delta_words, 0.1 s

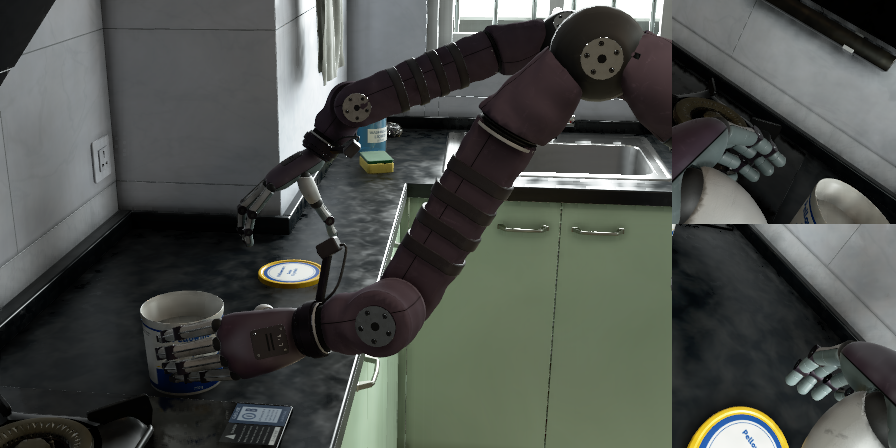R -82 539 1525, 0 100 -3, -97 -1 -23, 114, tips 15 -30 134, 21 115 137, 4 116 137, -13 116 132, -29 117 114. L -155 504 1076, -50 39 77, 84 4 54, 114, tips 15 24 137, 21 -109 141, 4 -109 140, -13 -110 136, -28 -111 118. Camera 611, 0 32 95, 100 1 0

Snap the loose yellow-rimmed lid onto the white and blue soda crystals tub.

R left 2 down 20 ccw 1t500500500i500500500m500500500r500500500l501500500 L left 7 down 18 away 9 tipaway 5 ccw 3 tipleft 2
